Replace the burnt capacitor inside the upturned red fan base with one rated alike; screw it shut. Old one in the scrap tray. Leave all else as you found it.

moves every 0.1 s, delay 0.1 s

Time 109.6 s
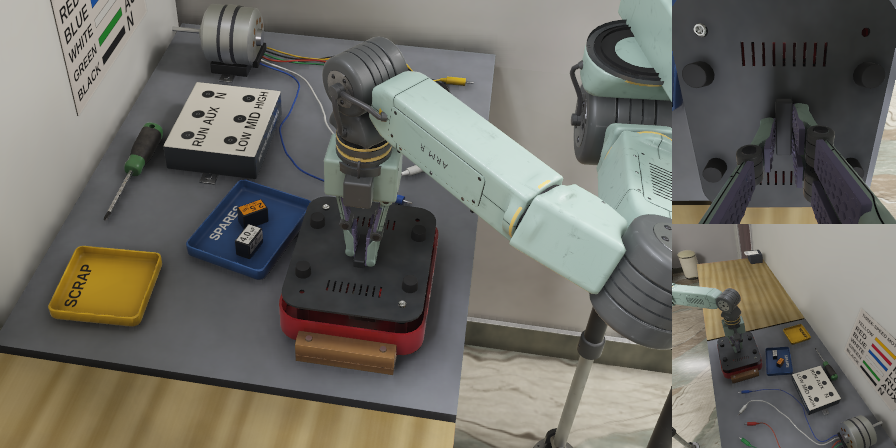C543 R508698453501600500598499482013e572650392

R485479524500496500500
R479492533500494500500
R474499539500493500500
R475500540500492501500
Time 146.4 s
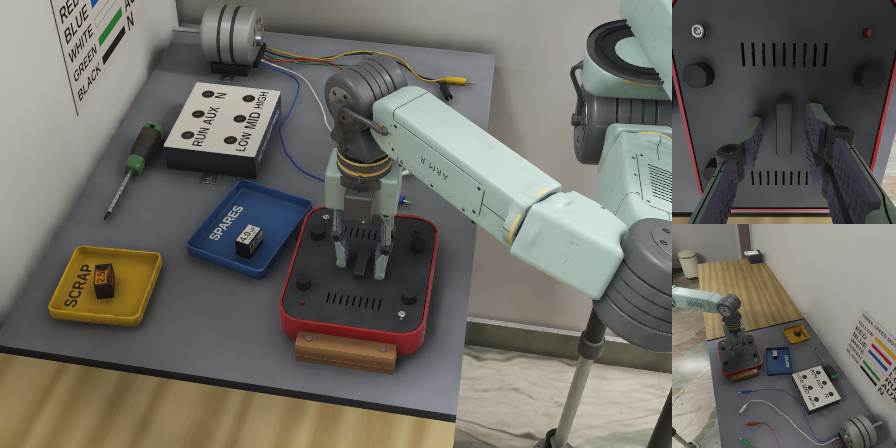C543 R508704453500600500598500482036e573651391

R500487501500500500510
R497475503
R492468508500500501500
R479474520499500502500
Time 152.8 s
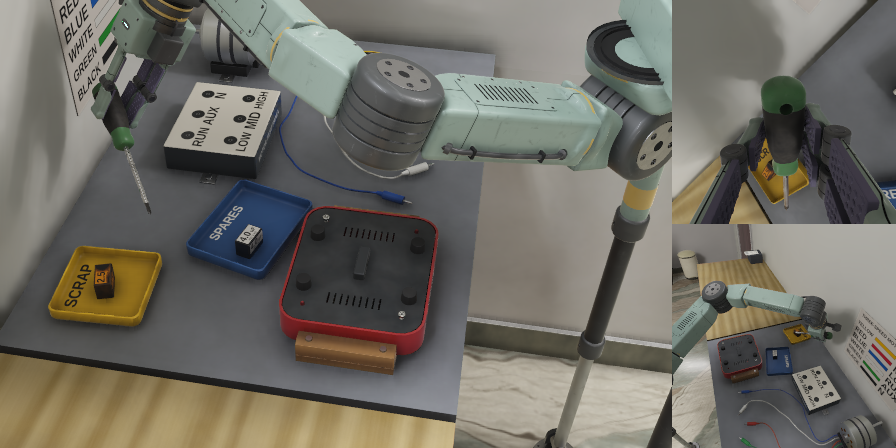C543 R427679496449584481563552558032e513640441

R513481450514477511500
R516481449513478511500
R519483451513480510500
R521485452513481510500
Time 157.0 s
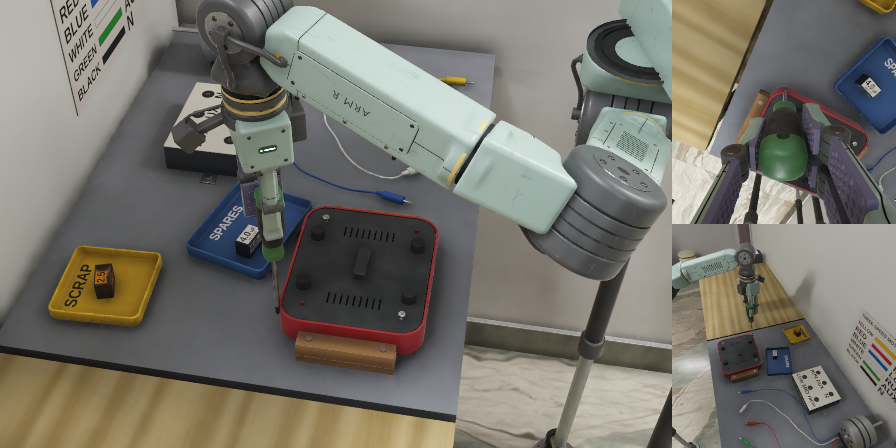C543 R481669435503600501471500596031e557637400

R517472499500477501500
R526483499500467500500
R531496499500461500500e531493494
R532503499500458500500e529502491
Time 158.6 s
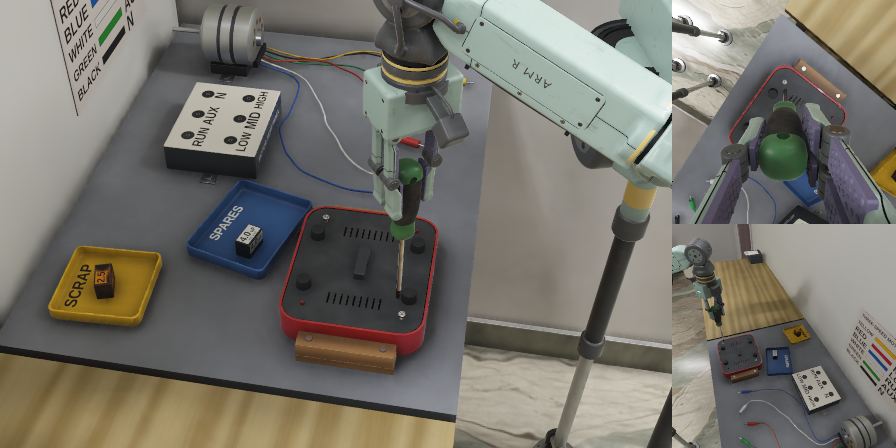C543 R519660434501600500410501456031e593632396

hold
R501501499500496500500
R502502497500491500500e502505498
R503503495500485501500
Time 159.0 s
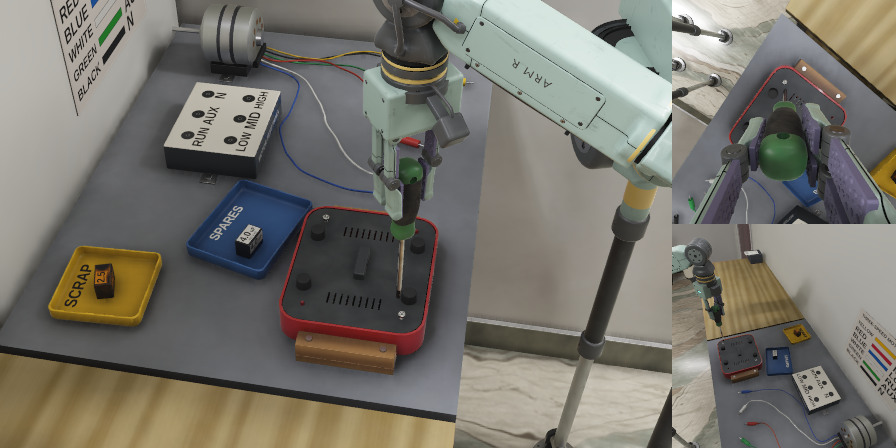C543 R519660434501600500411501454031e594632396

R503505495500482501500
R503506497500486500500
R501507499500492500500
R499508500
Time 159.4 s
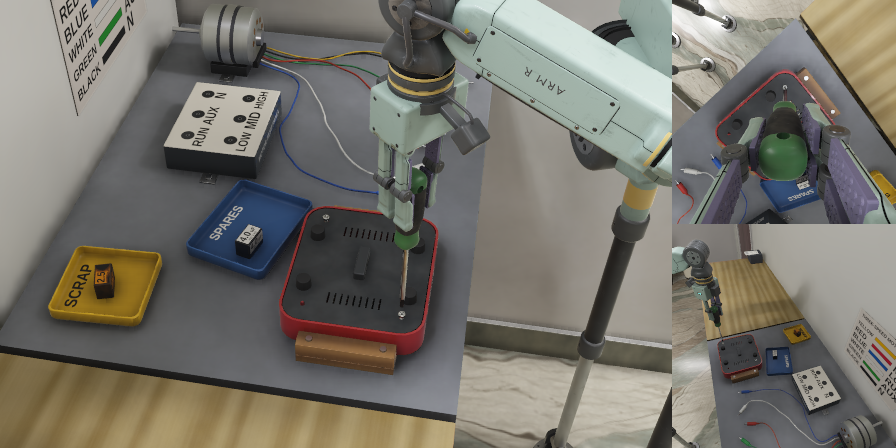C543 R520662432500600500423500436031e597632397

R499508501
R499507501
R499506501e498505497
R499505501
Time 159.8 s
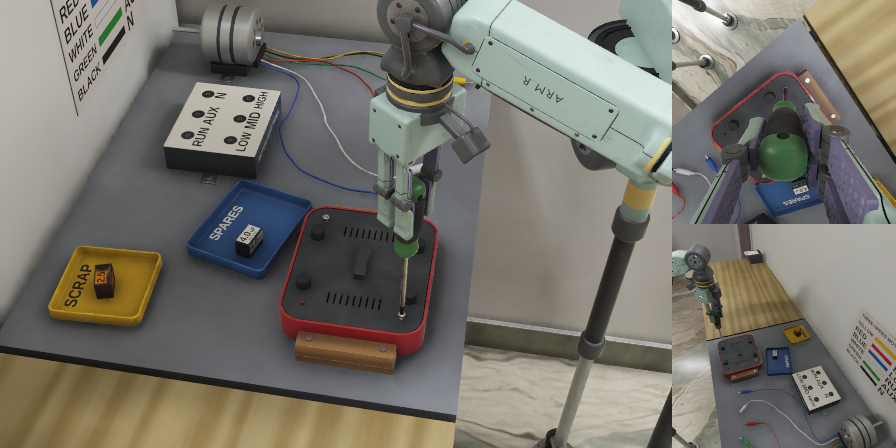C543 R520665432500600500425500434031e597633397

hold
hold
R500504499501523501500e502504499
R501504499501545501500e499511496
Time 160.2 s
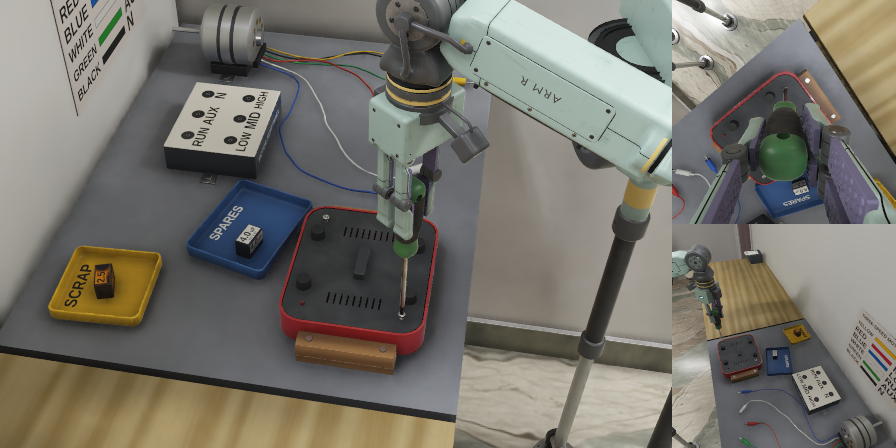C543 R520665433500600499425500434031e597633396

R501504499501556501500e498512495
R500504499500556500500e500507497
R500504499500556500500e501503499
R500504498501556500500e501505498
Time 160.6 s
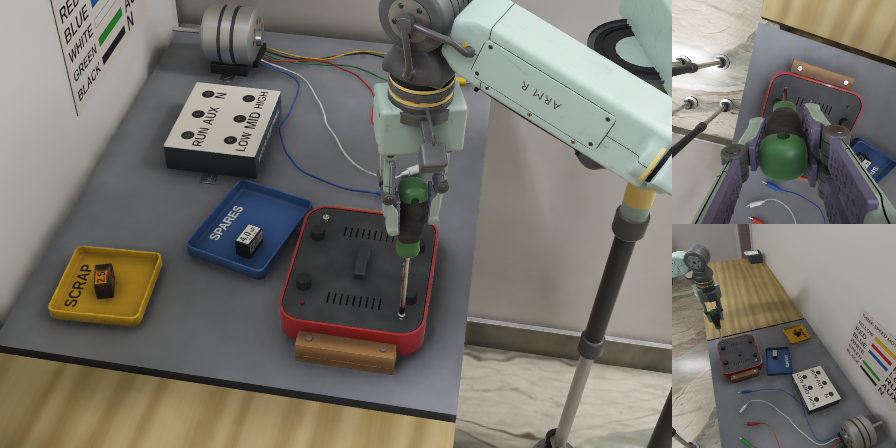C543 R520665432500600500400500500031e596635395

R500504498501556500500e502503499
R500504499500557500500e502502499
R500504499500556501500e502501500
R499504498500557500500e501502499
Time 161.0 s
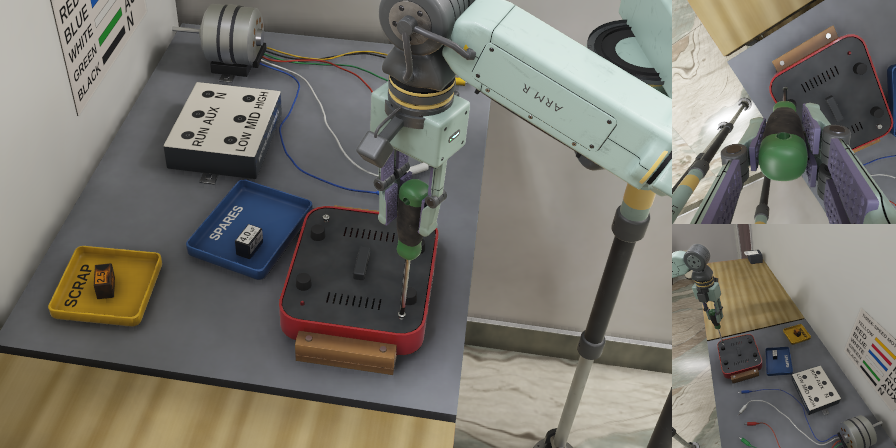C543 R520665432500600500430500572031e597636395

R499504498500556500500e499505498
R499504499500557500500e498505498
R499504499500557500500e500501500
R498504499500557500500e502497501
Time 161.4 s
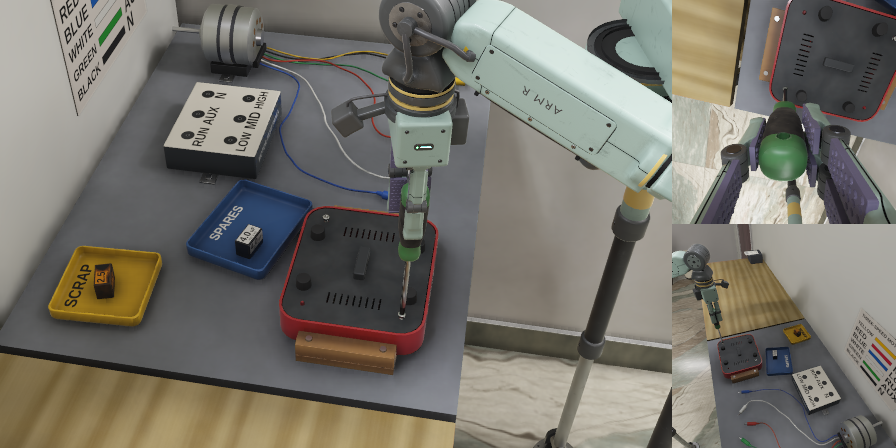C543 R520665431500600500505500600031e596637395

R498504500500557500500e501498501
R498504500499557500500e499502499
R498504500499556501500e498504498
R498504500500556501500e500502499
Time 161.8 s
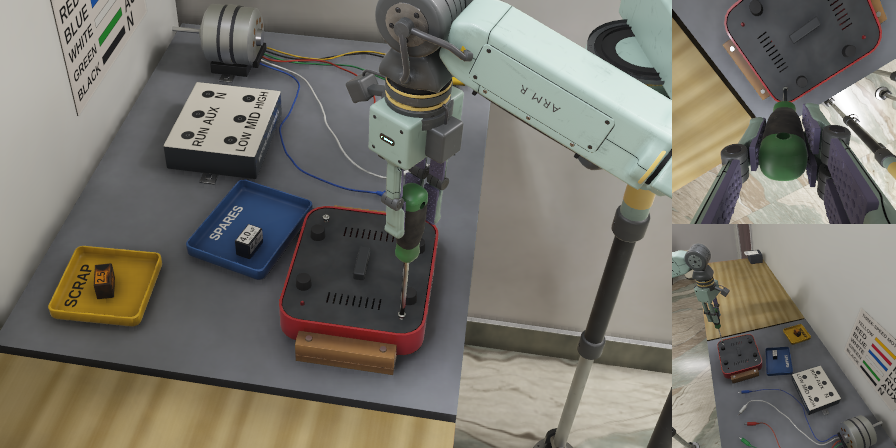C543 R519665431500600500570500572031e596636395

R498504500500556501500e500500500
R499504501499557501500e499503499
R499504501499557501500e498505498
R499504501500557501500e501503499
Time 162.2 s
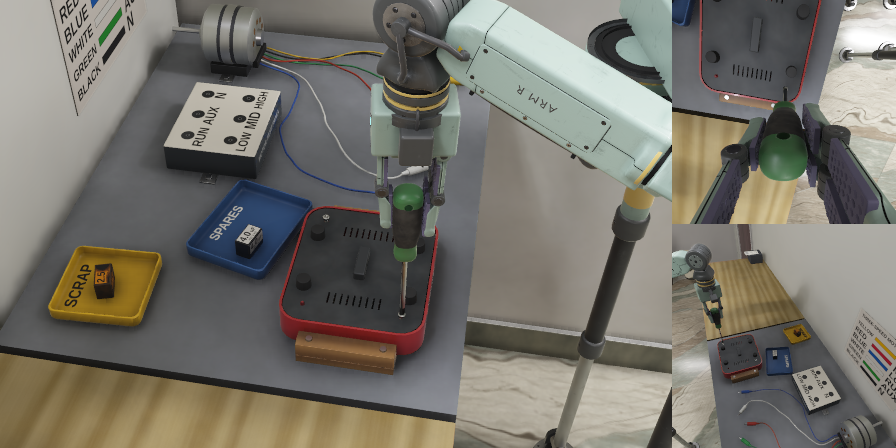C543 R519665432500600500599500489031e595636395

R499504500500557501500e501501500
R499504501500552501500e498505498
R499504501500534501500e497507497
R499504500500514501500
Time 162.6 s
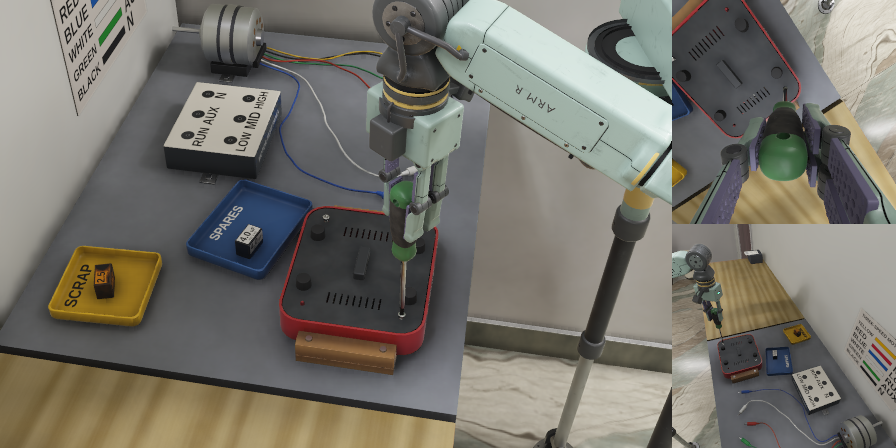C543 R519665432500600500562500422031e594636394

hold
hold
R499501500500497501500
R499498500500491501500
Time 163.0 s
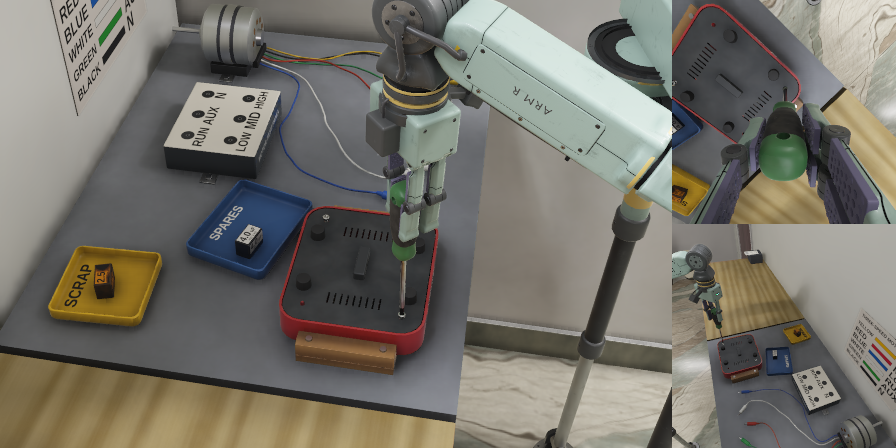C543 R519665432500600500552500415031e594637394

R499498499500473501500
R499498498500456501500e509488506
R500499498500447501500e504497502
R500500498500445500500e502500500
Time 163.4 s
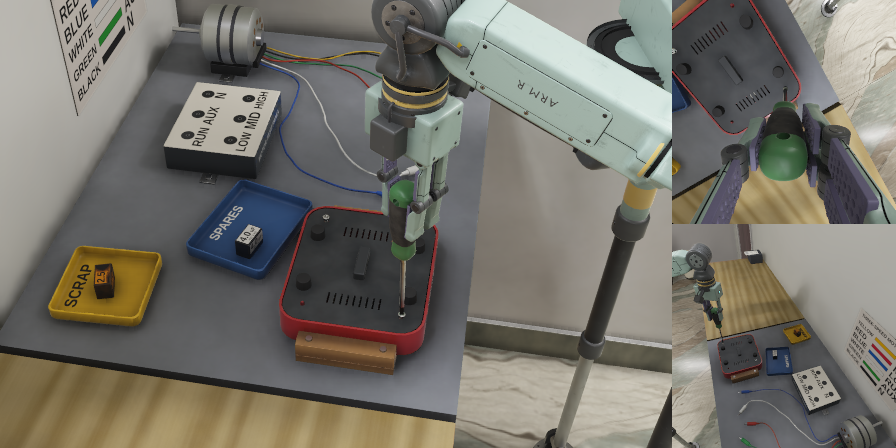C543 R519665432500600500579500439031e596633396

R500500499500445500500e501500500
R501500499500445500500e502499501
R501500499500445500500e502499501
R501500499500445500500e502499501
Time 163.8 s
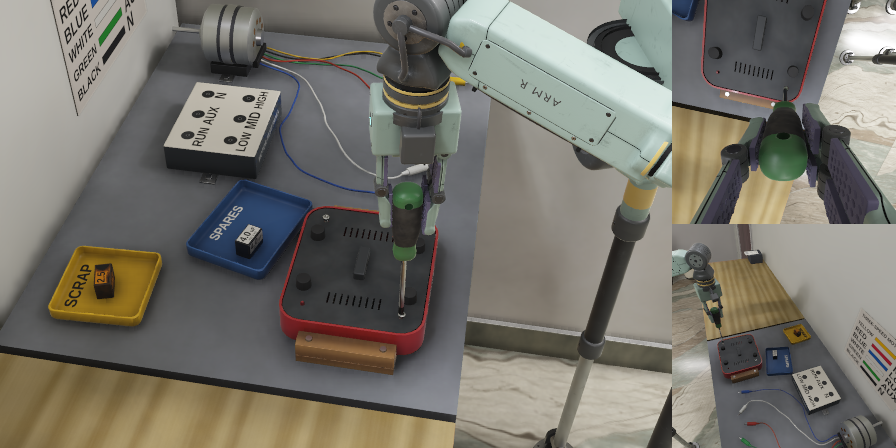C543 R519665431500600500599500514031e597633396

R501500500500446500500e501500500
R502500500500444500500e500502499
R502500500500445500500e500502499
R501500500500445500500e500501500
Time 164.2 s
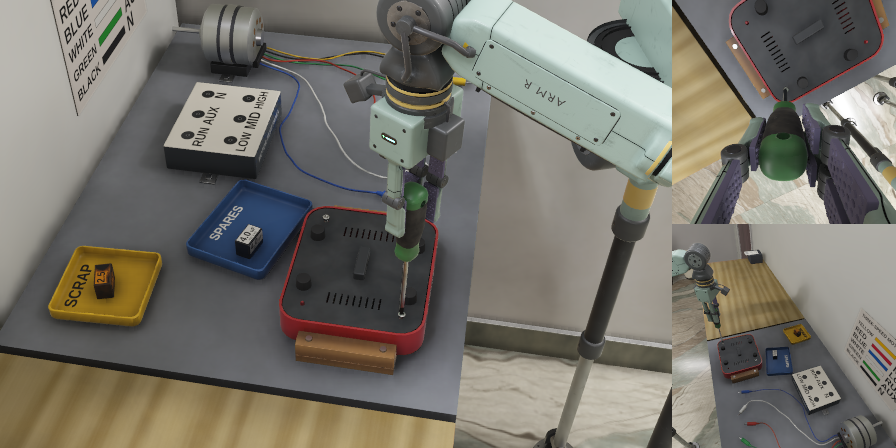C543 R519665431499600500558500582031e598633396

R501500500500445499500e501499500
R501500501500445500500e501499500
R501500501500445500500e502498501
R501500501500445500500e501499501
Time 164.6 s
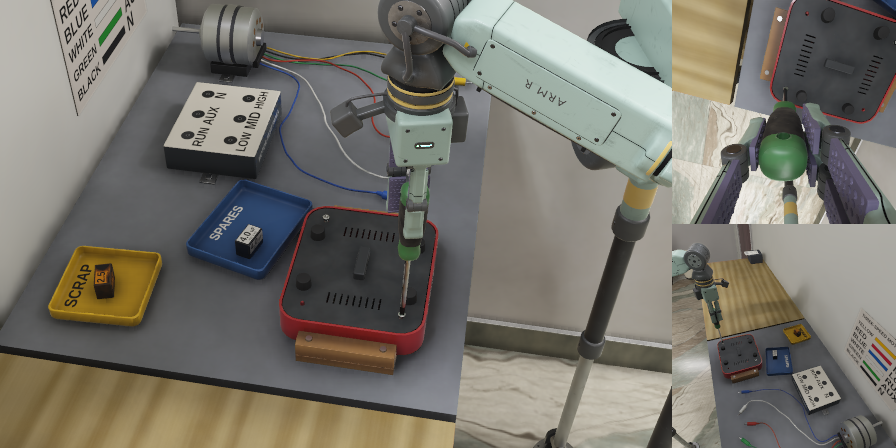C543 R520665431500600500481500598031e598633396

R501500501501444500500e499503499
R500500501501445500500e499502499
R500500501500445500500e499500500
R500500502500444500500e499498501
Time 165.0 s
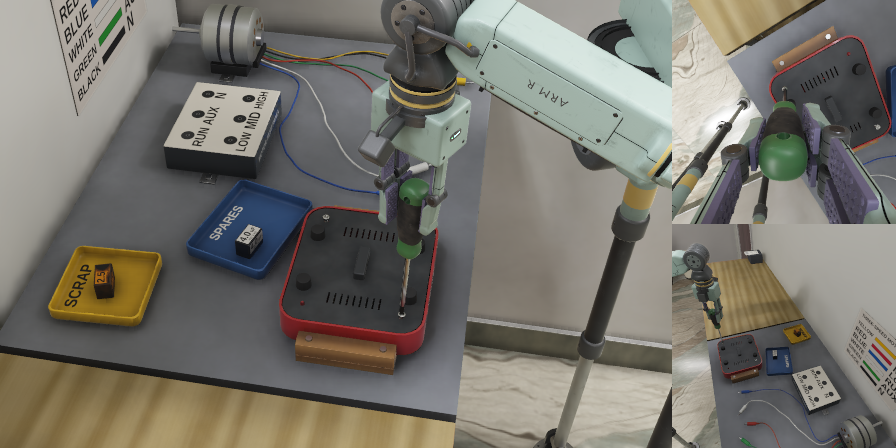C543 R520665432500600501417499556031e598634396

R499500502500445500500e499498501
R499500501500446500500e497501499
R499500501500445500500e498502499
R499501501500448500500e500499500
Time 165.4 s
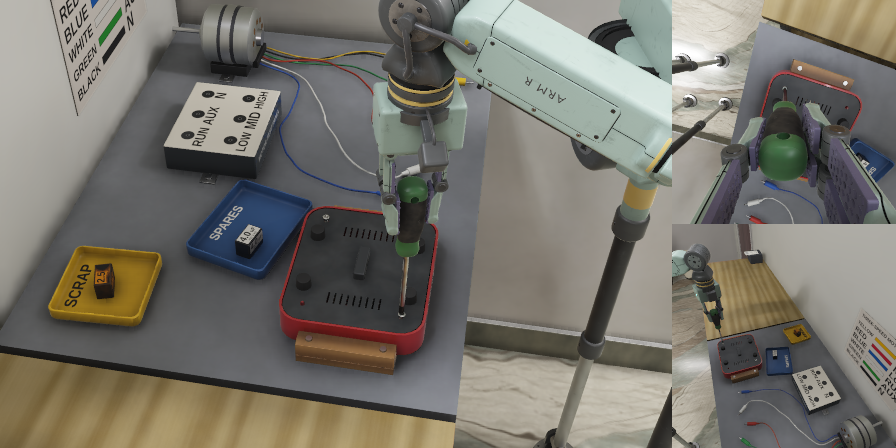C543 R520665432500600500402500478031e598633396

R499502500500466500500
R499504500500491501500
R500504500500521501500e498509496
R500503500500543501500e498509496
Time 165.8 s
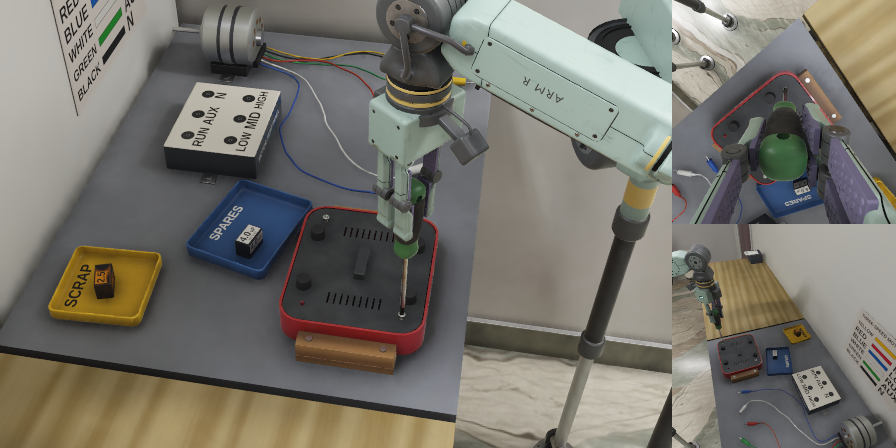C543 R520665432500600500424500435031e598632397

R500503499500554501500e497512495
R501503499501557501500e498511496
R500503498500557501500e501506498
R500503499500558501500e502503499
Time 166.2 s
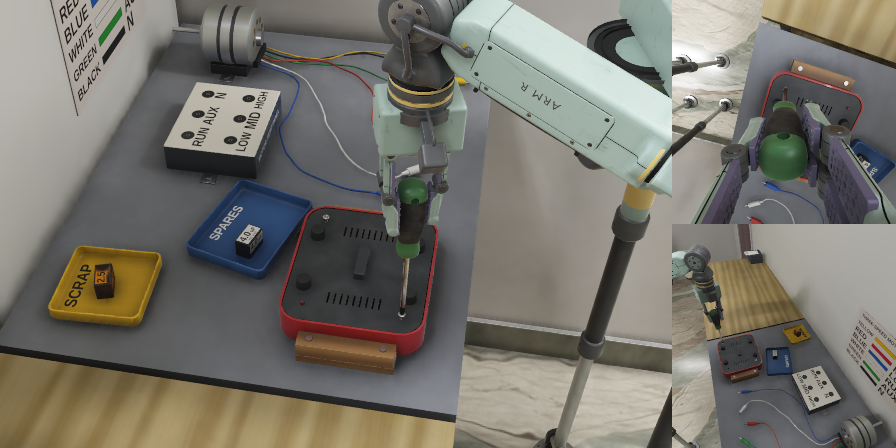C543 R520665432500600500401500488031e596636395

R500503499500557500500e503500500
R500503499500557500500e502501500
R499503498500556500500e501503499
R499503498500557500500e500502499
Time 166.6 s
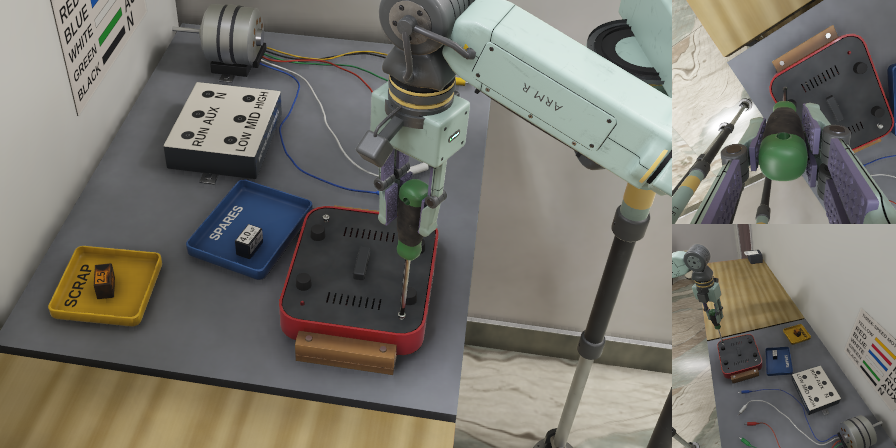C543 R520666432500600500431500572031e597636395

R499503498500557500500e500502499
R499503499500558501500e499505498
R499503499500557500500e500501500
R498503499500557500500e501498501
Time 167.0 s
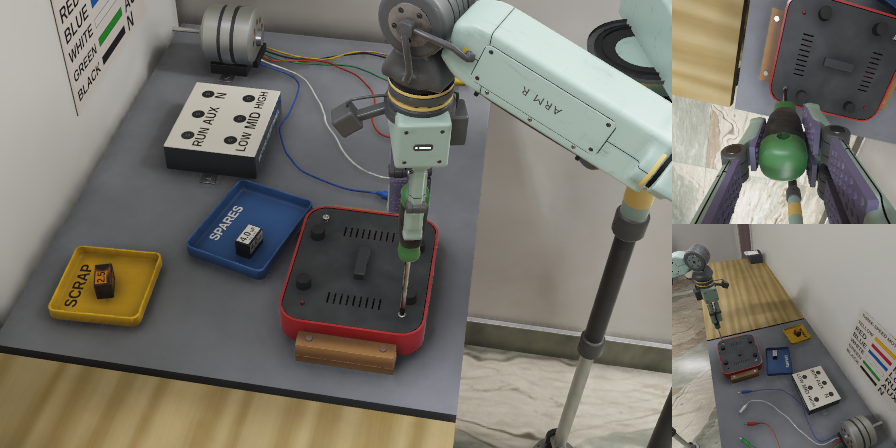C543 R520666431500600500505500600031e596637395

R498503500500557500500e501497501
R499503500499557501500e500500500
R499503500499557501500e498503499
R498503500500557501500e498505498
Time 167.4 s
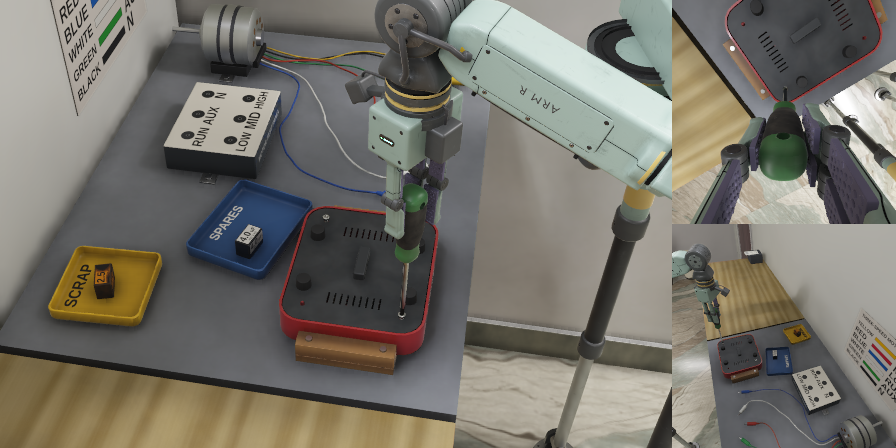C543 R519666431500600501569500572031e596636395

R498503500500557500500e499500500
R499503501499558501500e500500500
R499503501499557501500e499503499
R499503501499557501500e497503499
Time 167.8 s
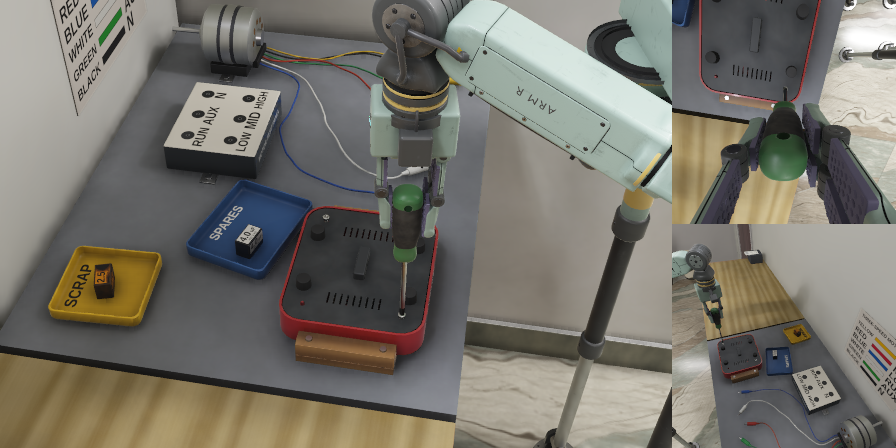C543 R519666431500600501600500499031e595636395

R499503501500556501500e501502499
R500503501500553501500e501502499
R500503500500535501500e501503499
R499503500500515501500
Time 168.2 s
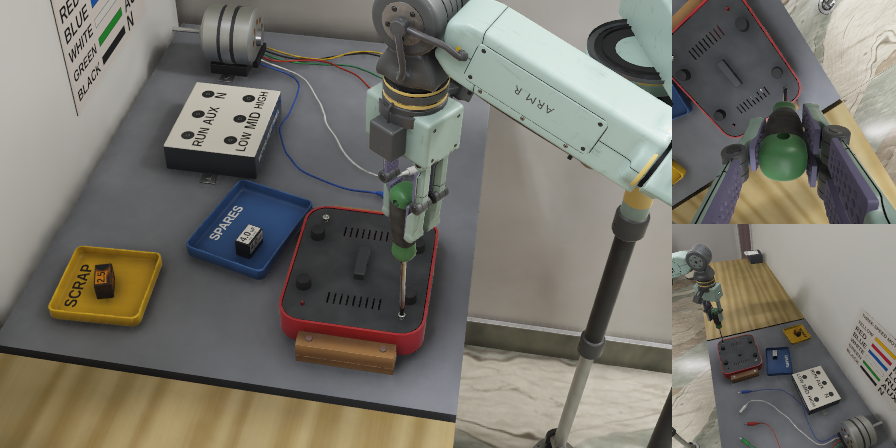C543 R519666432500600500562500422031e595636395

hold
hold
R499500500500497501500
R499498500500491501500
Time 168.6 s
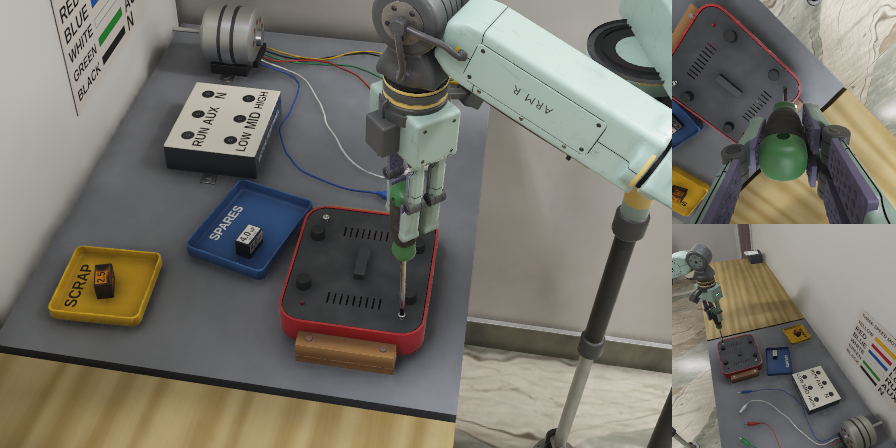C543 R519666432500600500552500415031e594637394

R499498499500474501500e508490505
R500498499500456501500e507492504
R500499498500447501500e504496502
R500500498500446500500e502499500
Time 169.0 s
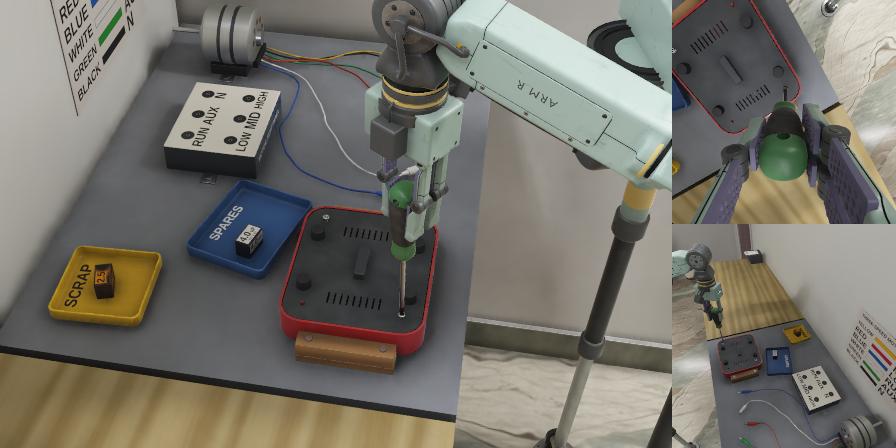C543 R519665432500600500580500439031e596634396

R500500498500445500500e501499501
R501500499500446500500e502501500
R501500499500445500500e502500500
R501500499500445500500e501500500
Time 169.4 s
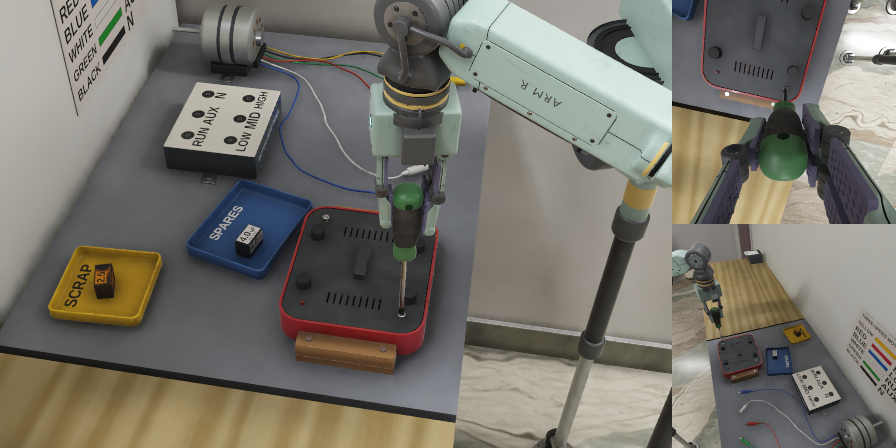C543 R519665431500600500599500515031e597633396

R501500500500445500500e502498501
R501500500500445500500e502499501
R501500500500444500500e502498501
R501500500500445500500e500502499
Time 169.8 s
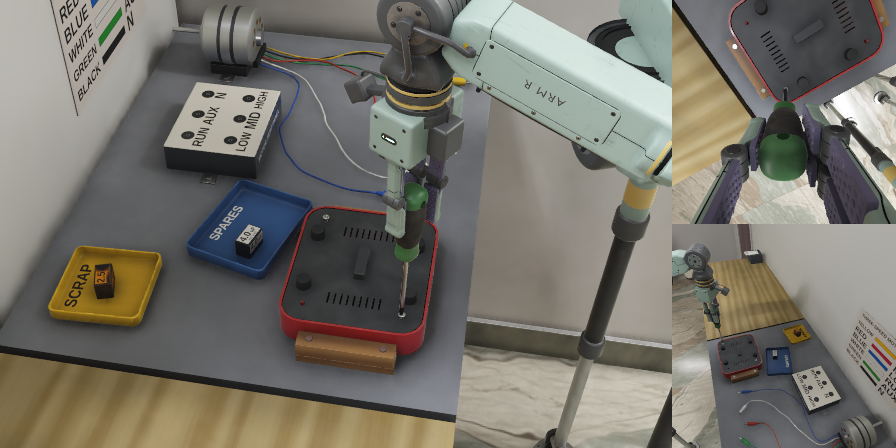C543 R519665431499600500566500575031e598633396

R502500500500445500500e498503499
R502500501500445500500e500501500
R501500501500445500500e501499501
R501500501500446500500e501498501
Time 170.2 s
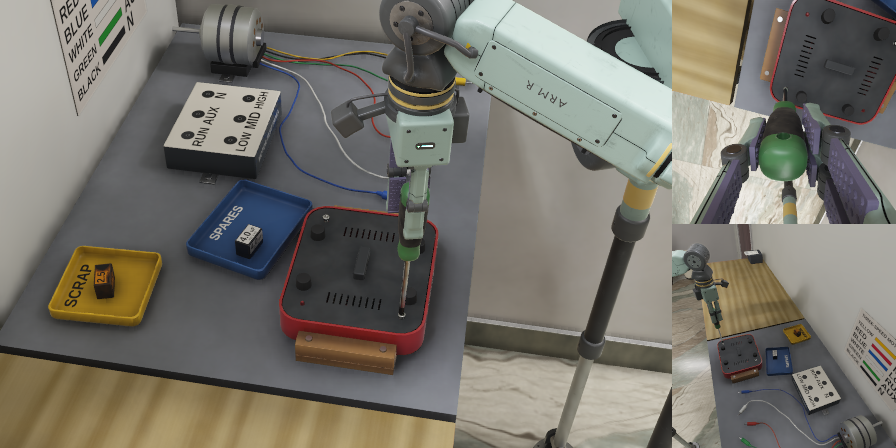C543 R520665431499600500481500598031e598634396

R500500501501446500500e500499500
R500500501501444500500e498502499
R500500502500444499500e498501499
R500500502500445500500e499500500
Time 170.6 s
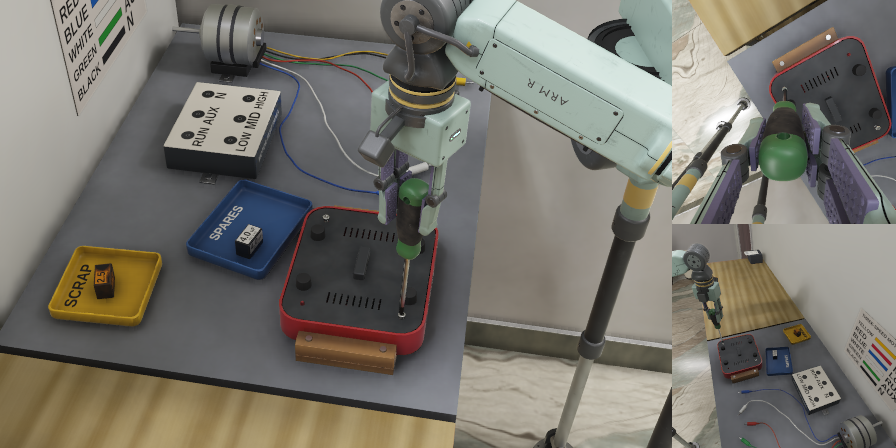C543 R520665432500600500416500555031e598633396

R500500501500445500500e501498501
R499500501501446500500e500500500
R499500501501445500500e497502499
R499500501500449500500e498503498
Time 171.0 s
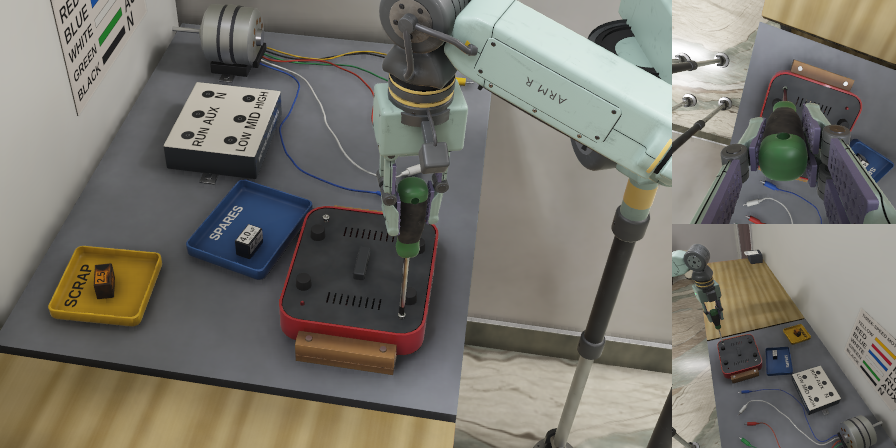C543 R520665432500600500403500478031e598633396

R499502500500468500500
R499504500500491500500e503498501
R500505500500520501500e501503499
R501503500500544501500e496513494
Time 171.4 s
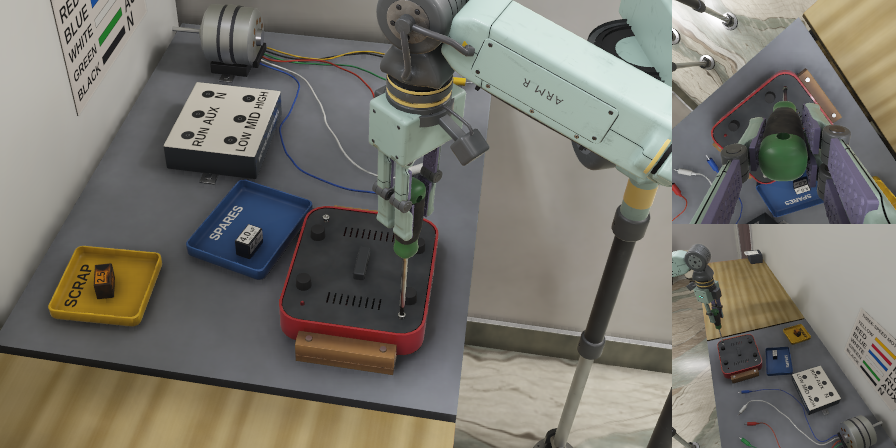C543 R520666432500600500424500435031e598633396

R500503499500554501500e495514494
R500503499500557500500e499507497
R500503499500556501500e502503499
R500503499500558501500e504500500
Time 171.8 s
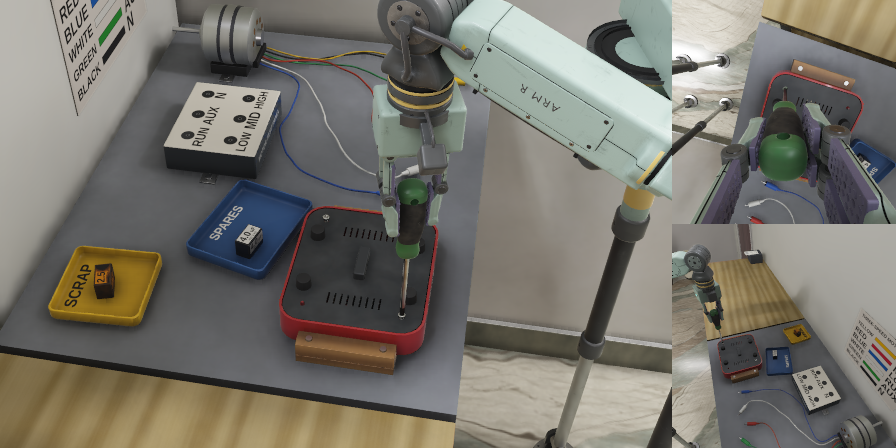C543 R520666432500600500400500498031e596636395

R500503498500557500500e503502499
R500503498500556500500e501503499
R499503498500557500500e501503499
R499503499500556500500e501500500
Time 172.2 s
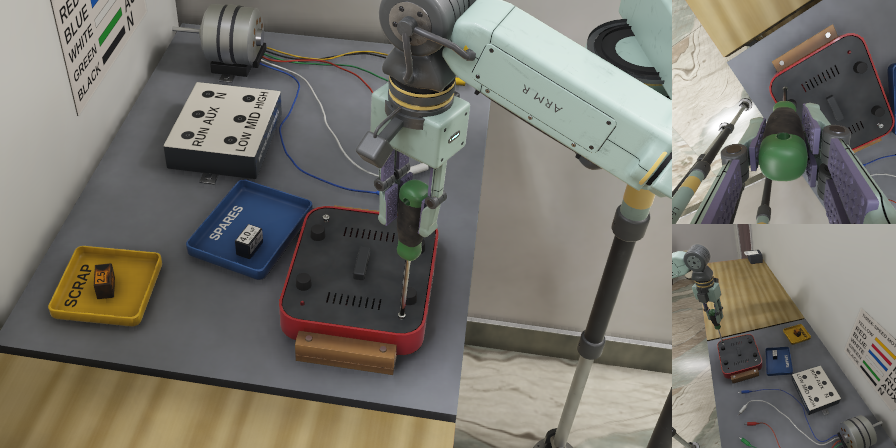C543 R520666432500600500431500573031e596636395

R499503499500558501500e499503499
R499503499500558501500e501502499
R498503499500557500500e501500500
R498503499500558500500e501499501
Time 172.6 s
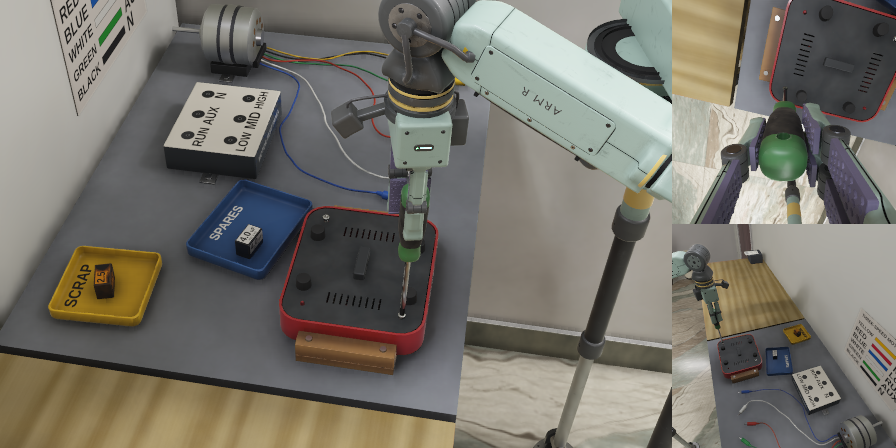C543 R520666431500600500494500600031e596636395

R498503500500557501500e500501500
R499503500500557501500e499503499
R498503500500557501500e498504498
R498503500500557501500e500502499
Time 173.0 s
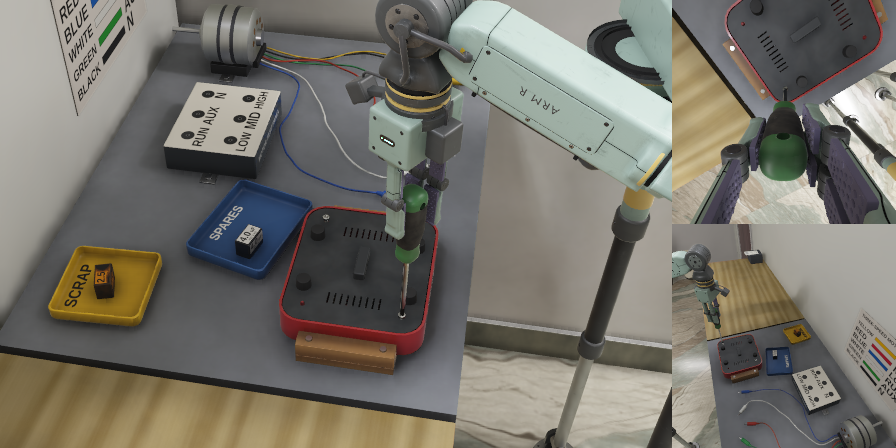C543 R519666431500600500576500565031e596636395

R498503501500557501500e500500500
R499503501499557501500e499502499
R499503501499557501500e498504498
R499503501500558501500e500503499
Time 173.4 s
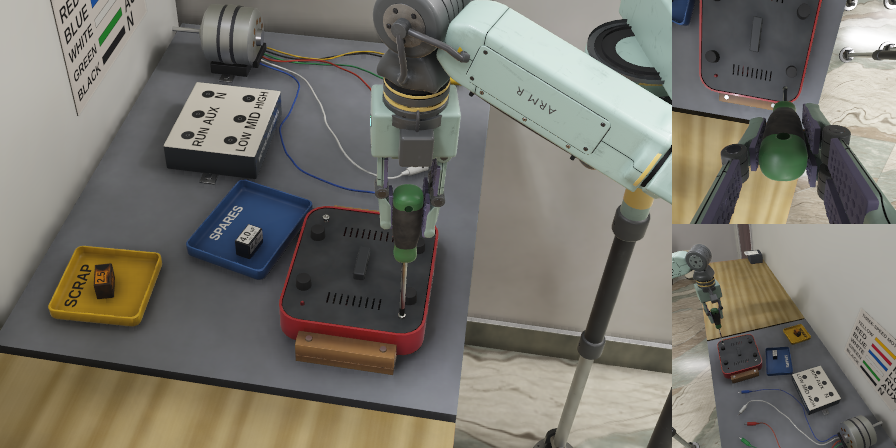C543 R519666431500600500600500490031e595636395

R499503501500557501500e502501500
R499503501500552501500e499504499
R499503501500534501500
hold
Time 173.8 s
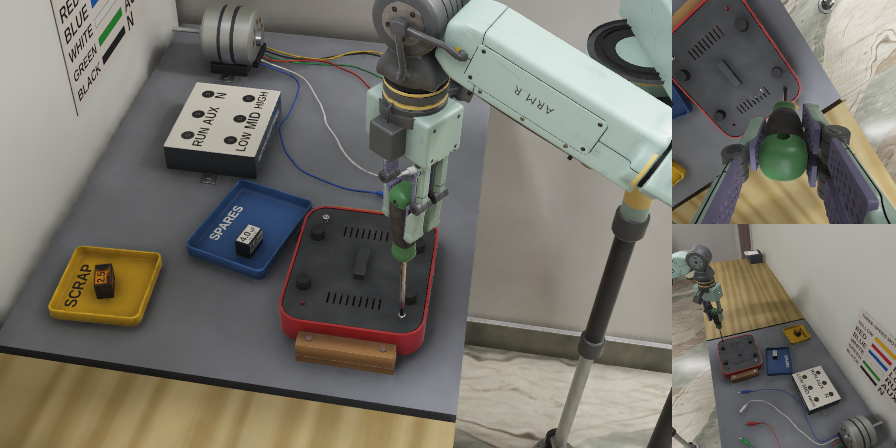C543 R519666432500600500562500422031e594637394

R500503500500503501500
hold
hold
R499500499500498501500
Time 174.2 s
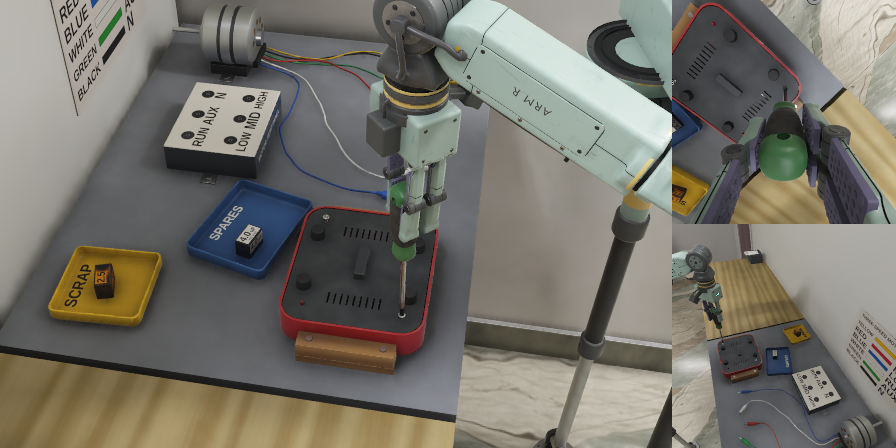C543 R519666432500600500553500415031e594638394

R499498499500492501500
R499498499500474501500
R499498499500456501500e511483508
R499499499500447500500e505493503
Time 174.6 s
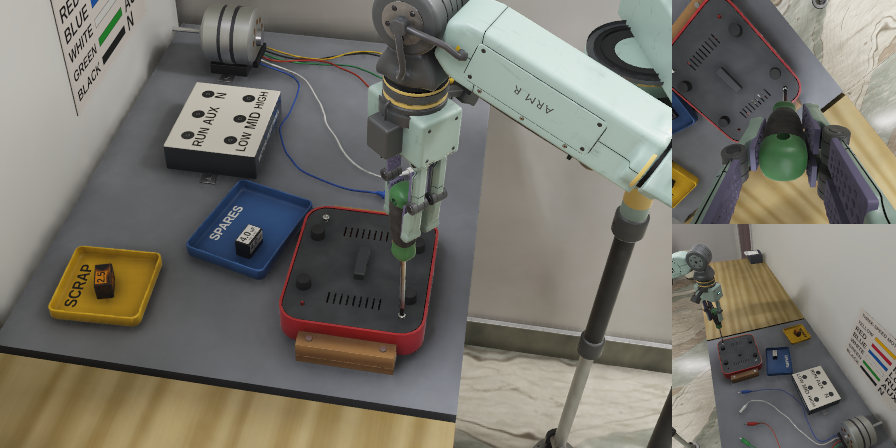C543 R519665432500600500566500425031e595635395

R500500498500445500500e500500500
R500500498500445500500e500502499
R501500499500444501500e502500500
R501500499500444500500e502500500
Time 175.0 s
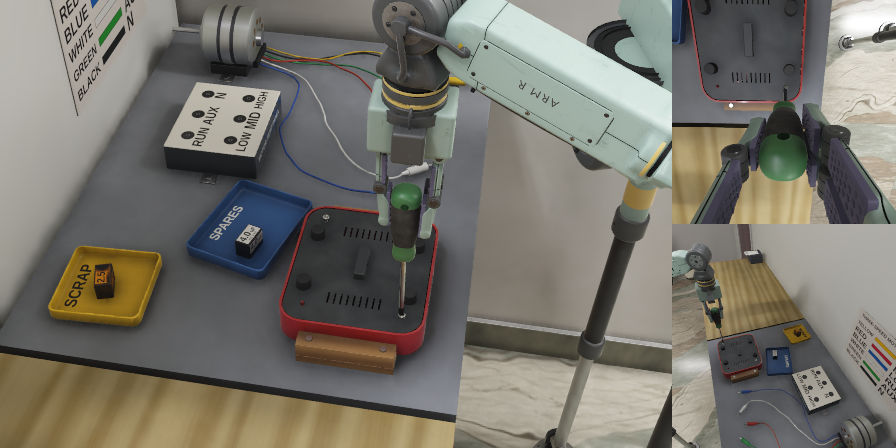C543 R519665431500600500600500493031e597633396

R501500499500446500500e502500500
R501500499500446500500e502500500
R502500500500445500500e503499501
R502500500500445500500e502499501
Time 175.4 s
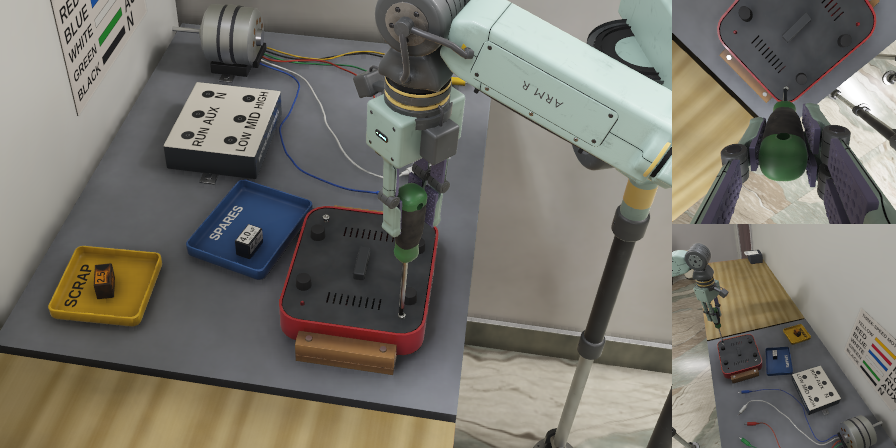C543 R519665431500600500573500568031e597633396

R501500500500444500500e502499501
R501500500500444500500e501500500
R501500501500445500500e498502499
R501500501500445500500e499502499
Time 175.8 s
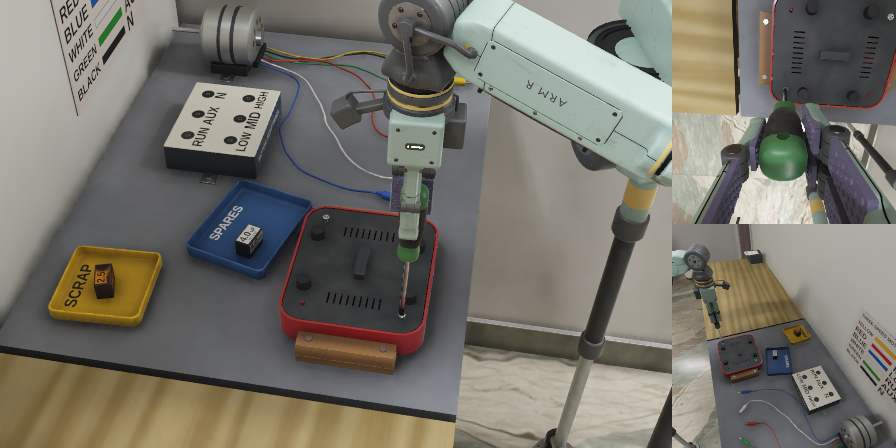C543 R520665431500600500512500599031e598633396

R501500501500445500500e500500500
R501500501500445500500e501498501
R500500502500444500500e500498501
R500500502500444500500e498502499
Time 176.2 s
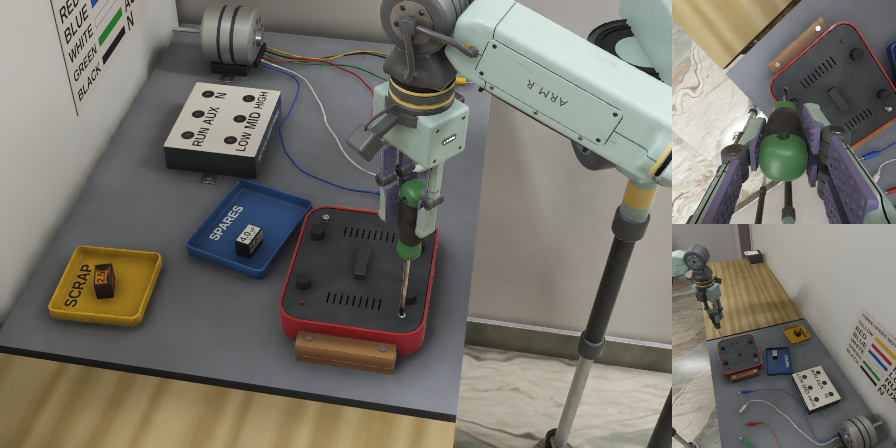C543 R520665431500600500430500571031e598633396

R500500501500444500500e498502499
R499500501501445500500e499500500
R499500501501445500500e500497501
R499500501500445500500e499498501
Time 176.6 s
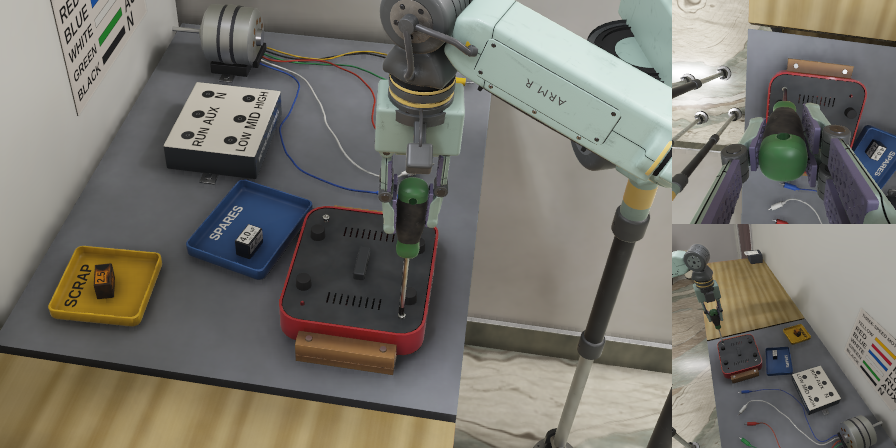C543 R520665432500600500400500497031e598633396

R499501501500449500500e498502499
R499502501500468500500
R499504500500491500500
R500504500500520500500e502505497
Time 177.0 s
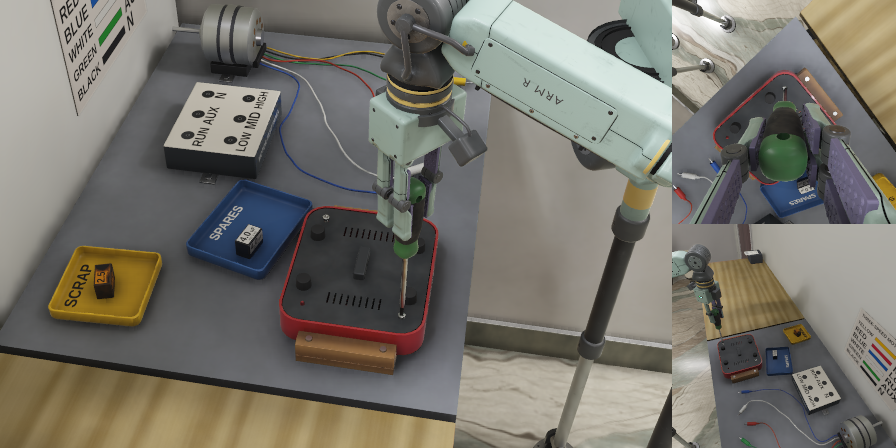C543 R520665432500600500422500438031e597633396

R501504499500543501500e500507497
R501503499500555501500e496513494
R500503499500557500500e496512494
R500503498500557500500e499506498
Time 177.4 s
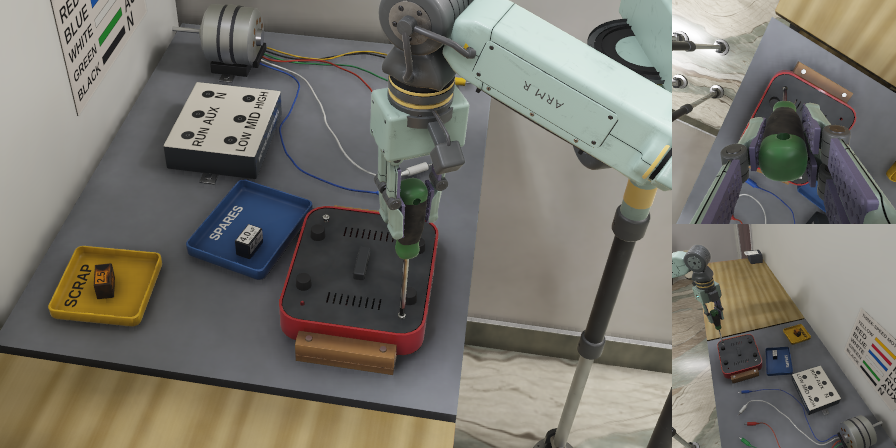C543 R520666432500600500402500479031e597635395

R500503498500557500500e504499501
R500503498500557501500e504499501
R500503499500558501500e501503499
R499503499500557501500e499505498
